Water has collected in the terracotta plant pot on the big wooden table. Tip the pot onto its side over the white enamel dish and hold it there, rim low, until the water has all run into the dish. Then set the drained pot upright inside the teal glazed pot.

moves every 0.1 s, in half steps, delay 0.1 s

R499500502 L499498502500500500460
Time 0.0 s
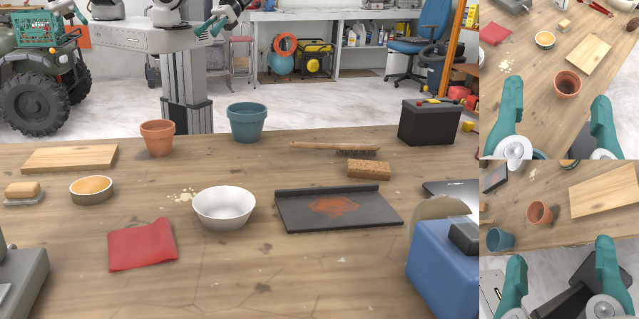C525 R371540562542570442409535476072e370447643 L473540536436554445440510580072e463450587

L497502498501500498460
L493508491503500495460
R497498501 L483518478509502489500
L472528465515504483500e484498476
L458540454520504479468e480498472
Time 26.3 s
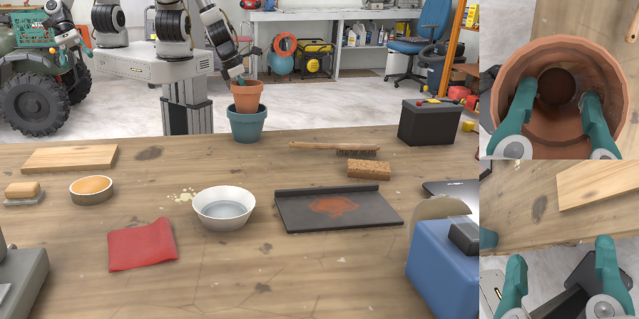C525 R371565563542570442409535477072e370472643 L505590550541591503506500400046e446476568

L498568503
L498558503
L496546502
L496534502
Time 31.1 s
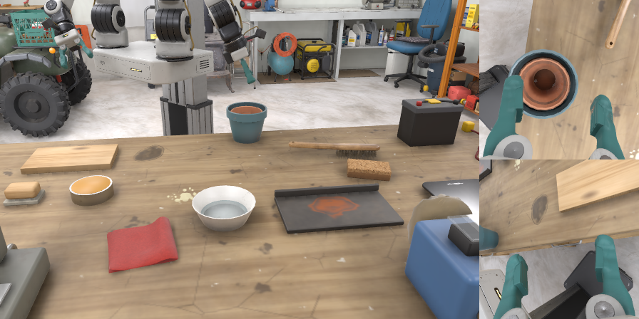C525 R371565563542570442409535477072e370472643 L507575547540591502506500400072e449472587

hold
hold
hold
hold
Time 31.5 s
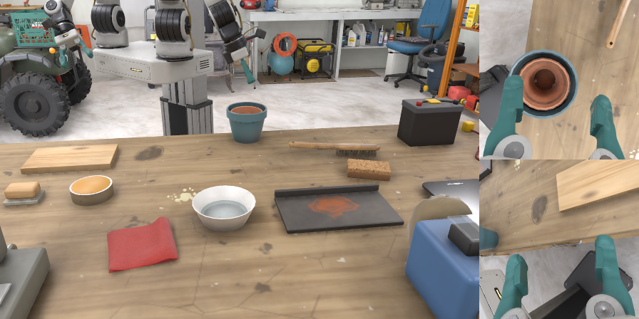C525 R371565563542570442409535477072e370472643 L507575547540591502506500400072e449472587

hold
hold
hold
hold
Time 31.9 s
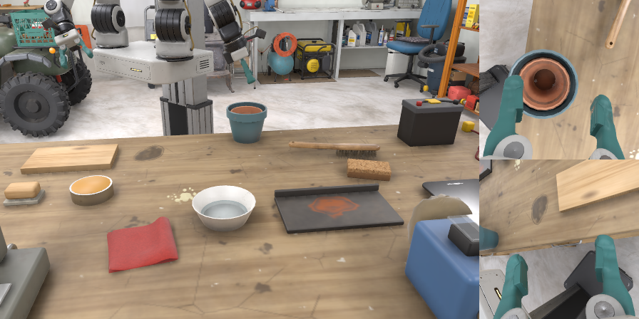C525 R371565563542570442409535477072e370472643 L507575547540591502506500400072e449472587

done
